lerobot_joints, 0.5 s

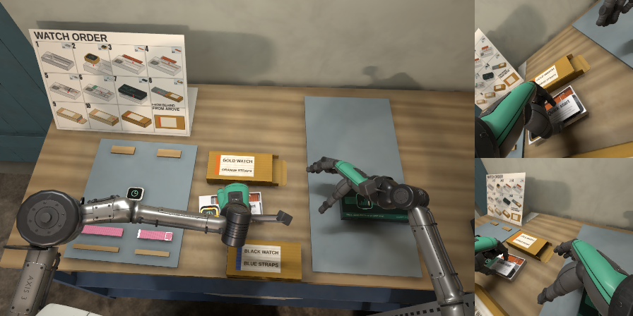R joints 73 83 -60 96 125 -54 1, 533 -318 109, -14 62 -77, 98 20 -1, 95, tips 15 -8 124, 21 101 125, 4 102 125, -12 102 122, -28 99 105. L joints 118 -1 -107 94 67 -81 106, 493 -129 47, 1 0 -100, -99 -12 -1, 24, tips 14 -18 125, 15 -68 125, 7 -45 64, -10 -41 58, -22 -41 52. Torso joints 172. Base. Camera 186 -154 907, 47 4 -88, 6 -100 -2
{"right_j1.pos": 73.2, "right_j2.pos": 83.2, "right_j3.pos": -60.0, "right_j4.pos": 95.8, "right_j5.pos": 125.5, "right_j6.pos": -54.4, "right_j7.pos": 1.3, "right_grip.pos": 99, "right_thumb_x.pos": 15.2, "right_thumb_y.pos": -8.2, "right_thumb_z.pos": 124.3, "right_index_x.pos": 20.5, "right_index_y.pos": 101.2, "right_index_z.pos": 125.4, "right_middle_x.pos": 4.3, "right_middle_y.pos": 102.1, "right_middle_z.pos": 125.1, "right_ring_x.pos": -12.2, "right_ring_y.pos": 102.0, "right_ring_z.pos": 121.7, "right_little_x.pos": -27.7, "right_little_y.pos": 98.9, "right_little_z.pos": 105.2, "left_j1.pos": 117.7, "left_j2.pos": -0.8, "left_j3.pos": -106.6, "left_j4.pos": 93.6, "left_j5.pos": 66.9, "left_j6.pos": -80.6, "left_j7.pos": 105.9, "left_grip.pos": 25, "left_thumb_x.pos": 14.3, "left_thumb_y.pos": -17.9, "left_thumb_z.pos": 124.7, "left_index_x.pos": 14.7, "left_index_y.pos": -68.3, "left_index_z.pos": 125.5, "left_middle_x.pos": 6.5, "left_middle_y.pos": -44.8, "left_middle_z.pos": 64.4, "left_ring_x.pos": -10.3, "left_ring_y.pos": -41.4, "left_ring_z.pos": 57.6, "left_little_x.pos": -21.7, "left_little_y.pos": -41.0, "left_little_z.pos": 52.2, "t1.pos": 172.4, "forward.pos": 0.0, "left.pos": 0.0, "turn_left.pos": 0.0}

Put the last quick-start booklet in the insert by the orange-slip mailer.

{"right_j1.pos": 73.2, "right_j2.pos": 83.2, "right_j3.pos": -60.0, "right_j4.pos": 95.7, "right_j5.pos": 125.5, "right_j6.pos": -54.4, "right_j7.pos": 1.2, "right_grip.pos": 98, "right_thumb_x.pos": 15.2, "right_thumb_y.pos": -7.7, "right_thumb_z.pos": 123.9, "right_index_x.pos": 20.6, "right_index_y.pos": 101.1, "right_index_z.pos": 125.4, "right_middle_x.pos": 4.3, "right_middle_y.pos": 102.7, "right_middle_z.pos": 125.1, "right_ring_x.pos": -12.2, "right_ring_y.pos": 102.5, "right_ring_z.pos": 121.6, "right_little_x.pos": -28.2, "right_little_y.pos": 101.0, "right_little_z.pos": 104.0, "left_j1.pos": 117.2, "left_j2.pos": -1.5, "left_j3.pos": -107.1, "left_j4.pos": 92.5, "left_j5.pos": 66.5, "left_j6.pos": -80.9, "left_j7.pos": 105.8, "left_grip.pos": 9, "left_thumb_x.pos": 15.2, "left_thumb_y.pos": -27.3, "left_thumb_z.pos": 123.6, "left_index_x.pos": 15.8, "left_index_y.pos": -60.1, "left_index_z.pos": 123.6, "left_middle_x.pos": 6.5, "left_middle_y.pos": -44.9, "left_middle_z.pos": 64.4, "left_ring_x.pos": -10.5, "left_ring_y.pos": -41.6, "left_ring_z.pos": 57.5, "left_little_x.pos": -21.1, "left_little_y.pos": -40.2, "left_little_z.pos": 52.7, "t1.pos": 172.3, "forward.pos": -0.1, "left.pos": -0.1, "turn_left.pos": 0.0}
